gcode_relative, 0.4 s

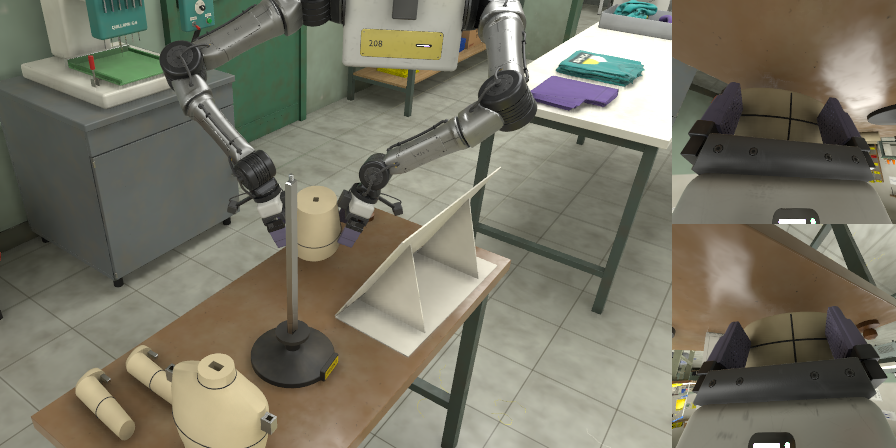R 417 -261 87, -3 38 -92, -100 -8 0, 94. L 396 -113 86, 4 -38 -92, 100 9 0, 94. Base. Camera 1651 -79 877, -85 -4 -53, -6 100 3

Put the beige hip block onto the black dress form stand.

T1 G91 G1 X0.0 Y0.4 Z91.3
T2 G91 G1 X0.4 Y0.0 Z91.5
